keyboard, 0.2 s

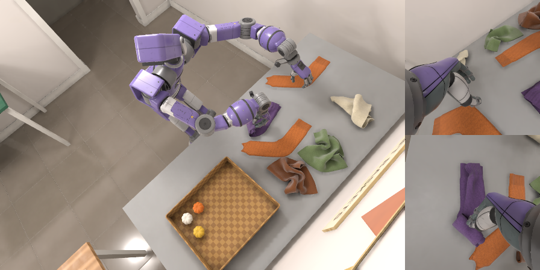R 49 1258 647, -56 81 -17, 77 59 24, 0, tips 12 45 124, 21 46 124, 2 50 126, -13 47 121. L 298 1176 819, 1 100 0, -77 0 63, 47, tips 15 -16 124, 21 -78 125, 4 -78 125, -13 -78 122. Base. Camera 1311, -17 89 42, 98 19 0

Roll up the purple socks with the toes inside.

R> d11 f9 w2 q2 j1
